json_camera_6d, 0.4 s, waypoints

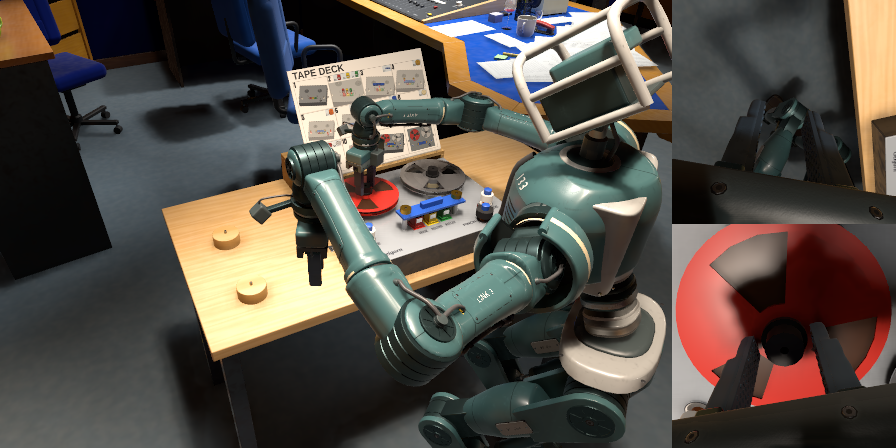R 76 -99 1361, 2 81 59, 58 -49 65, 43. L -33 80 888, 1 81 59, 5 -59 81, 32. Base. Camera 838, -2 -81 -59
{"right": {"position": [0.076, -0.099, 1.361], "rotation": [-0.817, -0.325, 0.476, 0.576, -0.493, 0.652], "gripper": 0.043}, "left": {"position": [-0.033, 0.080, 0.888], "rotation": [-0.999, -0.020, 0.050, 0.052, -0.589, 0.806], "gripper": 0.032}, "base": [0.000, 0.000, 0.000]}

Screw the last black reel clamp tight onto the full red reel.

{"right": {"position": [0.076, -0.099, 1.361], "rotation": [-0.974, 0.151, -0.168, -0.224, -0.566, 0.793], "gripper": 0.043}, "left": {"position": [-0.033, 0.080, 0.888], "rotation": [-0.999, -0.020, 0.050, 0.052, -0.589, 0.806], "gripper": 0.032}, "base": [0.000, 0.000, 0.000]}
